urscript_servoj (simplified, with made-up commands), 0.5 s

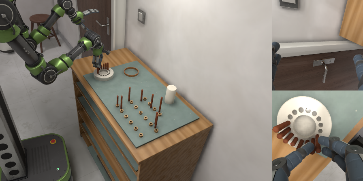R joints -30 16 92 13 -72 161, 538 69 970, -2 -1 -100, -66 -75 2, 9, tips 0 -15 146, 12 9 146, -12 14 147. L joints 12 2 132 0 -106 0, 576 327 1161, 91 19 -38, -37 -8 -93, 126, tips 0 75 145, 12 -74 147, -12 -74 147. Torso joints 731. Base. Camera 229 -1209 1825, 33 70 -63, 92 -37 6
right: servoj([-0.5218, 0.2834, 1.6085, 0.2226, -1.2503, 2.8163])
right: rq_move(236)
right: set_thumb([0.000, -0.015, 0.146])
right: set_index([0.012, 0.009, 0.146])
right: set_middle([-0.012, 0.014, 0.147])
left: servoj([0.2125, 0.0378, 2.3043, 0.0047, -1.8527, 0.0035])
left: rq_move(0)
left: set_thumb([0.000, 0.075, 0.145])
left: set_index([0.012, -0.074, 0.147])
left: set_middle([-0.012, -0.074, 0.147])
set_torso([0.731])
set_base([0.000, 0.000, 0.0000])

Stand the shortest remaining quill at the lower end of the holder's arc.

right: servoj([-0.5150, 0.2813, 1.6347, 0.2181, -1.2707, 2.8224])
right: rq_move(228)
right: set_thumb([0.000, -0.016, 0.146])
right: set_index([0.012, 0.015, 0.147])
right: set_middle([-0.012, 0.015, 0.147])
